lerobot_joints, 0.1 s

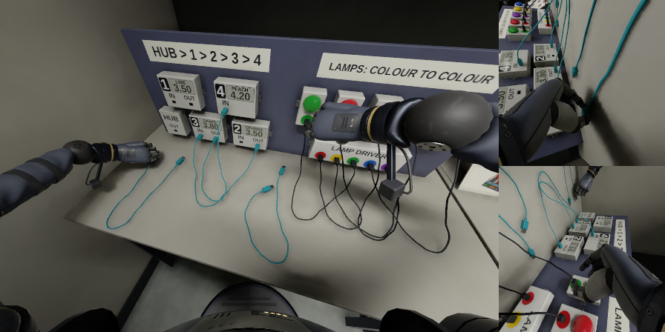R joints 103 70 -82 139 67 -57 -12, 471 -181 1059, 72 -19 -67, 26 97 0, 17, tips 15 24 124, 15 70 126, 6 43 74, -10 40 66, -22 39 60. L joints 58 69 -70 78 137 -43 -133, 619 396 837, 74 -4 -67, 6 100 0, 4, tips 15 -32 124, 16 -59 125, 6 -44 72, -10 -40 64, -21 -39 58. Torso joints 611. Base. Head 0 48. Camera 129 0 1321, 67 0 -74, 0 -100 0
{"right_j1.pos": 103.0, "right_j2.pos": 70.3, "right_j3.pos": -82.2, "right_j4.pos": 139.4, "right_j5.pos": 67.3, "right_j6.pos": -57.0, "right_j7.pos": -11.6, "right_grip.pos": 18, "right_thumb_x.pos": 15.1, "right_thumb_y.pos": 24.2, "right_thumb_z.pos": 124.0, "right_index_x.pos": 15.0, "right_index_y.pos": 70.2, "right_index_z.pos": 125.6, "right_middle_x.pos": 6.2, "right_middle_y.pos": 43.1, "right_middle_z.pos": 74.0, "right_ring_x.pos": -10.3, "right_ring_y.pos": 40.4, "right_ring_z.pos": 66.2, "right_little_x.pos": -21.5, "right_little_y.pos": 39.2, "right_little_z.pos": 59.6, "left_j1.pos": 58.4, "left_j2.pos": 69.3, "left_j3.pos": -70.3, "left_j4.pos": 77.6, "left_j5.pos": 136.5, "left_j6.pos": -43.1, "left_j7.pos": -133.1, "left_grip.pos": 4, "left_thumb_x.pos": 15.0, "left_thumb_y.pos": -32.2, "left_thumb_z.pos": 124.1, "left_index_x.pos": 16.1, "left_index_y.pos": -58.7, "left_index_z.pos": 125.3, "left_middle_x.pos": 6.2, "left_middle_y.pos": -43.6, "left_middle_z.pos": 72.1, "left_ring_x.pos": -9.7, "left_ring_y.pos": -40.1, "left_ring_z.pos": 64.1, "left_little_x.pos": -21.1, "left_little_y.pos": -39.4, "left_little_z.pos": 57.5, "t1.pos": 611.4, "forward.pos": 0.0, "left.pos": 0.0, "turn_left.pos": 0.0, "pan.pos": 0.0, "tilt.pos": 48.0}

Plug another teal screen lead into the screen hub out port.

{"right_j1.pos": 102.9, "right_j2.pos": 70.3, "right_j3.pos": -82.2, "right_j4.pos": 139.4, "right_j5.pos": 67.3, "right_j6.pos": -56.9, "right_j7.pos": -11.7, "right_grip.pos": 18, "right_thumb_x.pos": 15.3, "right_thumb_y.pos": 24.0, "right_thumb_z.pos": 124.0, "right_index_x.pos": 14.8, "right_index_y.pos": 69.8, "right_index_z.pos": 125.5, "right_middle_x.pos": 6.4, "right_middle_y.pos": 43.1, "right_middle_z.pos": 73.9, "right_ring_x.pos": -10.3, "right_ring_y.pos": 40.5, "right_ring_z.pos": 66.2, "right_little_x.pos": -20.6, "right_little_y.pos": 38.9, "right_little_z.pos": 59.5, "left_j1.pos": 61.5, "left_j2.pos": 67.6, "left_j3.pos": -69.8, "left_j4.pos": 75.9, "left_j5.pos": 134.6, "left_j6.pos": -47.3, "left_j7.pos": -131.4, "left_grip.pos": 0, "left_thumb_x.pos": 17.0, "left_thumb_y.pos": -50.2, "left_thumb_z.pos": 118.1, "left_index_x.pos": 18.8, "left_index_y.pos": -42.9, "left_index_z.pos": 119.4, "left_middle_x.pos": 6.2, "left_middle_y.pos": -43.6, "left_middle_z.pos": 69.1, "left_ring_x.pos": -9.7, "left_ring_y.pos": -40.1, "left_ring_z.pos": 61.1, "left_little_x.pos": -20.2, "left_little_y.pos": -38.9, "left_little_z.pos": 56.2, "t1.pos": 611.4, "forward.pos": 0.1, "left.pos": 0.0, "turn_left.pos": 0.0, "pan.pos": 0.0, "tilt.pos": 48.0}
